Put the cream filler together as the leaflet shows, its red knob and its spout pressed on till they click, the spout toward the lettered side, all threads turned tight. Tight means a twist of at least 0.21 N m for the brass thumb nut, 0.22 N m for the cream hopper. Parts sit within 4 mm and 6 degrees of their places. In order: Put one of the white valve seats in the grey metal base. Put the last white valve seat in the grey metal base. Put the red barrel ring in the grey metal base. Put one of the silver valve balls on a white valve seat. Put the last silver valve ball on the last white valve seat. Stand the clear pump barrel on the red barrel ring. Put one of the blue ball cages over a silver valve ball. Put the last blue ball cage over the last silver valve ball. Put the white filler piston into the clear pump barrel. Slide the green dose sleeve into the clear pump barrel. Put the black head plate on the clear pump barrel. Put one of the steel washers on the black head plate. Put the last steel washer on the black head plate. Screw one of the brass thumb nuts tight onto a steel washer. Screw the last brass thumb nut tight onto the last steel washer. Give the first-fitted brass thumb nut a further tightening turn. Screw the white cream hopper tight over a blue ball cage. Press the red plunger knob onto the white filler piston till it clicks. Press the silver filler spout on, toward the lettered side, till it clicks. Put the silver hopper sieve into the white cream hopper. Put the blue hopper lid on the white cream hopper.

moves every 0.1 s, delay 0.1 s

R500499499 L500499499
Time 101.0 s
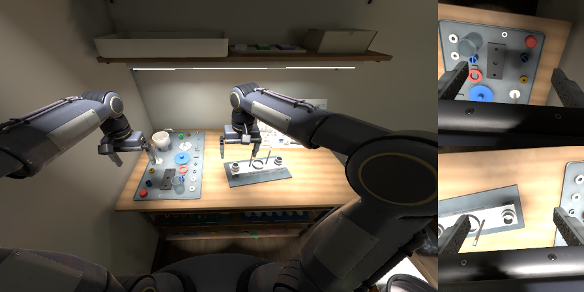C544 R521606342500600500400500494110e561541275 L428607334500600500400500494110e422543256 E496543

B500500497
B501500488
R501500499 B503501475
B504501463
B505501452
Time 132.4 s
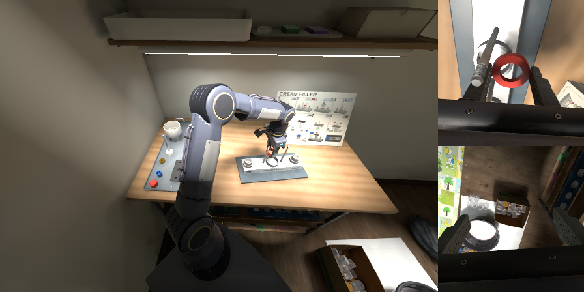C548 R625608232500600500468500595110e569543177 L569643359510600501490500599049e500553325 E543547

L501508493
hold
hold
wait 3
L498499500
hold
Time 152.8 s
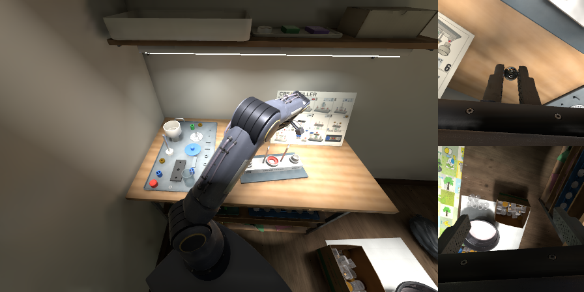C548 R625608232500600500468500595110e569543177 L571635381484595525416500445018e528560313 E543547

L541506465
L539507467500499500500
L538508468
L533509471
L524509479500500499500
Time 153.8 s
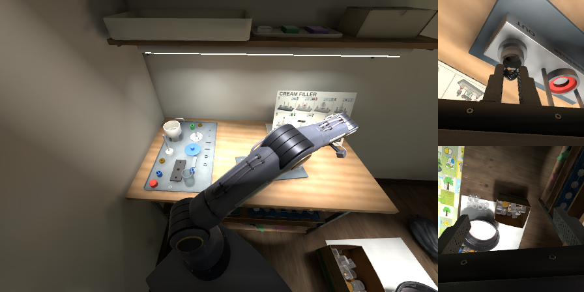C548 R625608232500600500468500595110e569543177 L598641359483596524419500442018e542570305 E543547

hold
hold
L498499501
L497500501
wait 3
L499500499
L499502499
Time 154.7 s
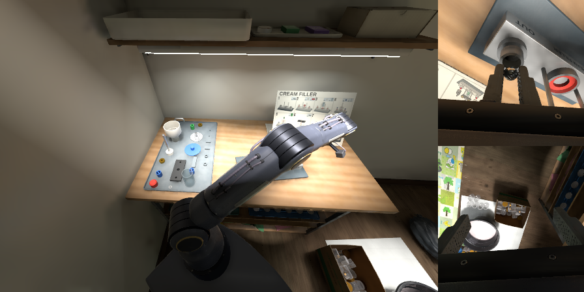C548 R625608232500600500468500595110e569543177 L598642359483596524419500442018e542569305 E543547

L499505499
L499506499
L499506500
L499504500
hold
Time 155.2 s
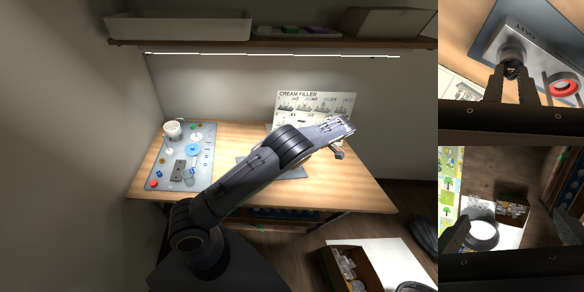C548 R625608232500600500468500595110e569543177 L598644359483596524419500442018e543570305 E543547

hold
hold
L498499500500500500508
hold
hold
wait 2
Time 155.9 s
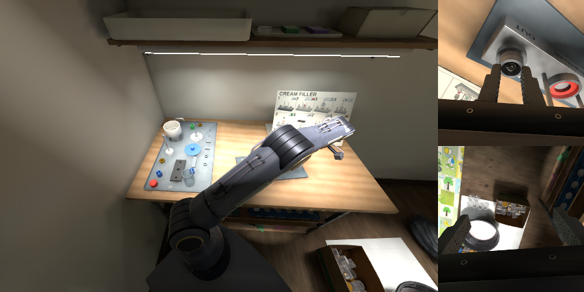C548 R625608232500600500468500595110e569543177 L598645359483596524419500442026e543570305 E543547

hold
L498492503
L496484509500500500540
L489480523500500500540
L481481535500500500540
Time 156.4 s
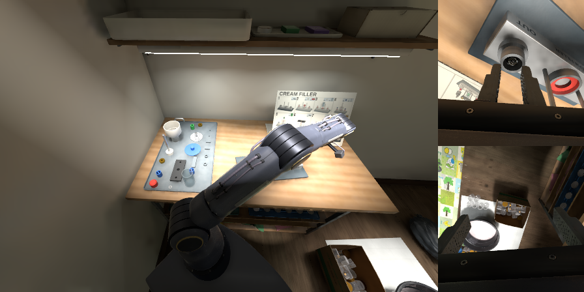C548 R625608232500600500468500595110e569543177 L597641361483595524418500442026e541570307 E543547

L471485541500500500537
L465491540
L459495535499499500500
L454499531499499499500
L450501525498499498500
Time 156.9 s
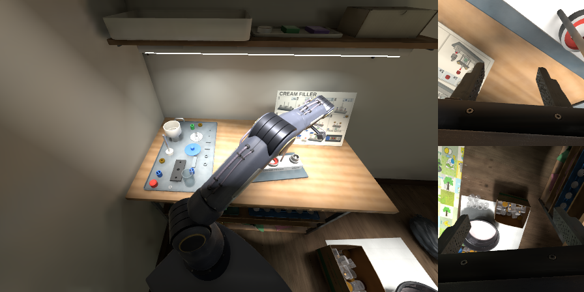C548 R625608232500600500468500595110e569543177 L581635381483596523419499442068e532565316 E543547

L449504519498499498500
L447506514497499498500
L446507511497499498500
L445507507497499498500
L445507504498498498500
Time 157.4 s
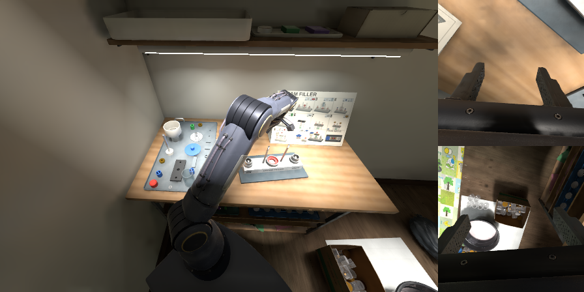C548 R625608232500600500468500595110e569543177 L554638390486597518420500440068e515556320 E543547

L445507501497498498500
L445507498497499498500
L445507495497499498500
L445507493497498498500
L446506490497498498500
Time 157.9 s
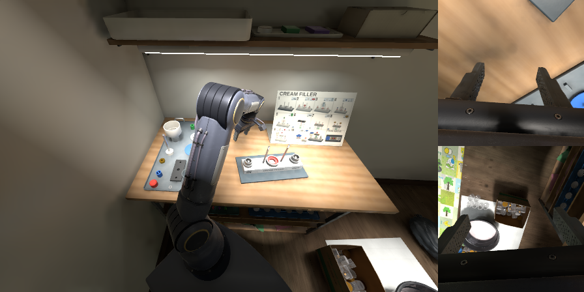C548 R625608232500600500468500595110e570543177 L526642389489599513421500438068e498549319 E543547

L447505487497499498500
L448504482497499498500
L449503479497498498500
L450501474497498498500
L454498470498499498500
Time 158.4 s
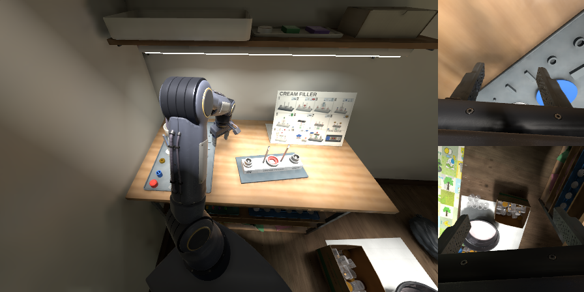C548 R625608232500600500468500595110e570543177 L499645381493599508423500436068e480543313 E543547

L458495465497499498500
L462494461497499498500
L466492456497498497500
L470491454497498498500
L473489451497499498500
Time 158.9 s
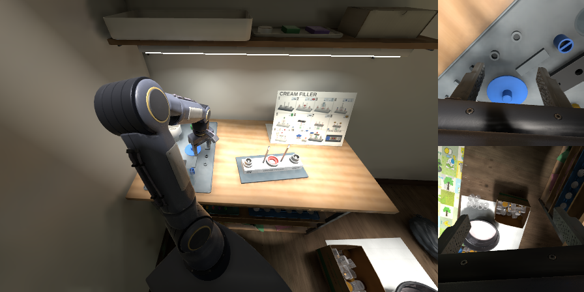C548 R625608232500600500468500595110e570542177 L479643362498600503425501434068e458540295 E543547

L477489451498499498500
L481489452498499499500
L485491457
L490496467
L494500477
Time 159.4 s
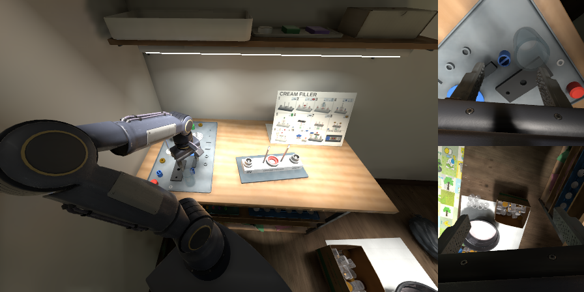C548 R626608232500600500468500595110e570543177 L469638338500600501425501434068e438547272 E543547

L498501489499500500500
hold
L500500500
hold
hold
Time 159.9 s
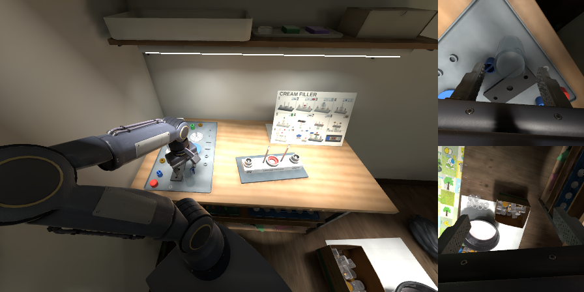C548 R625608232500600500468500595110e570543177 L468638334500600500425500434068e436548270 E543547

hold
hold
L501500500
hold
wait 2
L500507499
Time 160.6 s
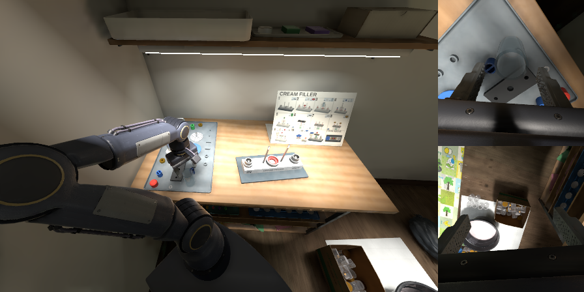C548 R625608232500600500468500595110e570543177 L468638334500600500425500434068e437548270 E543547

L500515499
L500521499
L500522500
L499519500
L499513500
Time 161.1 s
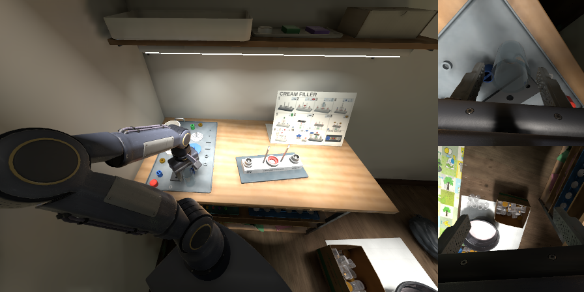C548 R625608232500600500468500595110e570543177 L468648334500600500425500434068e441545276 E543547

L500506499
hold
hold
L499500500500500500479
hold
hold
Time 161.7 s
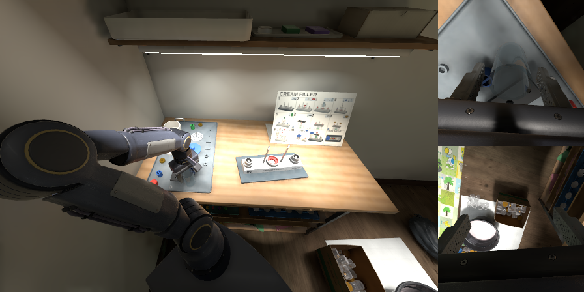C548 R625608232500600500468500595110e570543177 L468650334500600500425500434068e442544277 E543547

L500499500
hold
hold
L500500500500500500497
hold
hold
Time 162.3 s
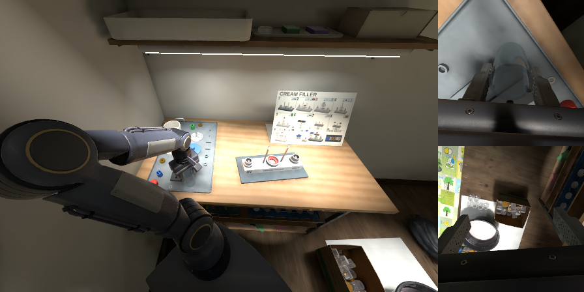C548 R625608232500600500468500595110e570543177 L468650334500600500425500434049e442544277 E543547

L501491500
L505483500
L517480501
L530481502500499500500
L542483503
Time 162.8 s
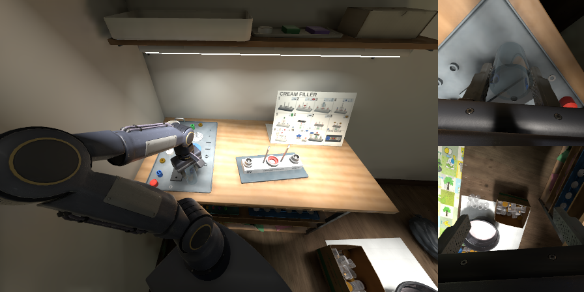C548 R626608232500600500468500595110e570543177 L475643335500600500426500433049e441545276 E543547

L549484503500498500500
L553486503500498499500
L554487504500497499500
L555488503
L554489503500498500500
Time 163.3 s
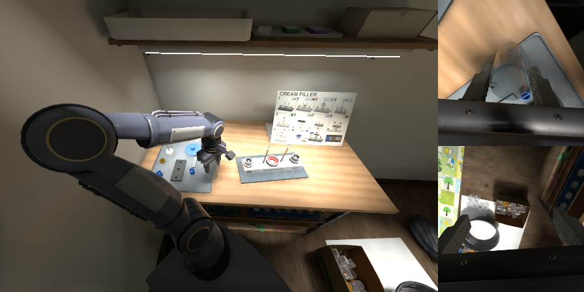C548 R625608232500600500468500595110e570543177 L501635336500600500428500430049e450542289 E543547

L554489503500497499500
L555489503500497499500
L553490502500498499500
L553490502501498500500
L553490502501498500500
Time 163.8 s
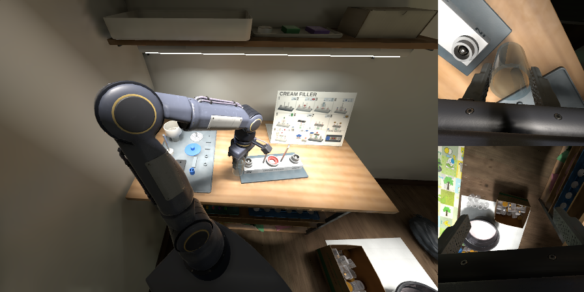C548 R625608232500600500468500595110e570543177 L530630338500600500431500427049e468540302 E543547

L554490502500497499500
L553492504500497499500e543502513
L553493506500498499500
L551496514500498500500
L545499524500498500500
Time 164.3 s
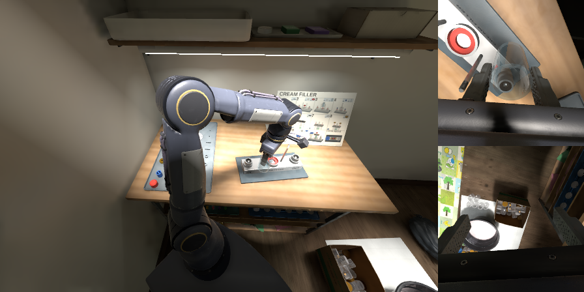C548 R625608232500600500468500595110e570543177 L558627341499600500435499424049e491542310 E543547

L535505532500498499500
L524509536
L513512529501499499500
L505511518
L501507507
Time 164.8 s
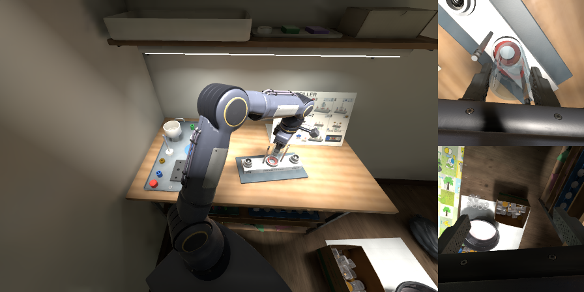C548 R625608232500600500468500595110e569543177 L570631355500600500436500423049e505550317 E543547

hold
hold
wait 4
L498499499
hold
hold
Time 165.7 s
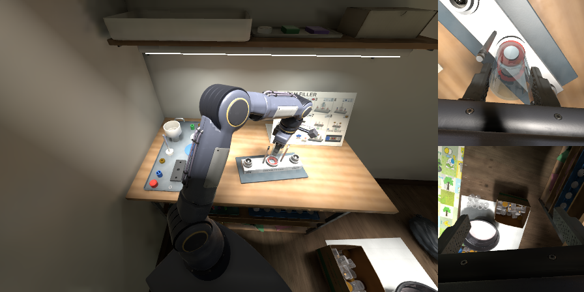C548 R625608232500600500468500595110e569543177 L570632355500600500436500423049e505550317 E543547

hold
L499500499
L499502499
L499504499499500500500
L499505500
L499503500
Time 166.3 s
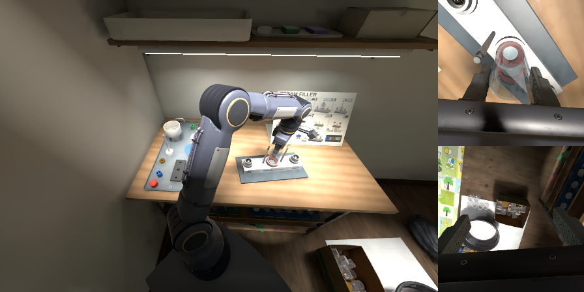C548 R625608232500600500468500595110e569543177 L570634355500600499436500423049e506550318 E543547

L499502500
hold
L499501499
L499501499
L499503499
